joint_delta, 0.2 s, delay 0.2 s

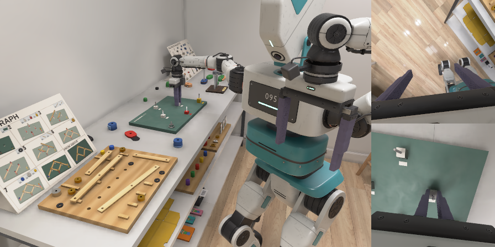R joints 91 123 -95 59 -89 86 -5, 9 -789 813, 0 0 -100, -86 -51 0, 21. L joints -9 138 37 105 -39 94 -143, 349 269 1107, 0 0 -100, 0 -100 0, 128. Torso joints 271. Base. Camera 884 574 1442, -51 -75 -43, -82 57 -2

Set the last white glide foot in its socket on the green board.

R500500499500500500500511 B500500500
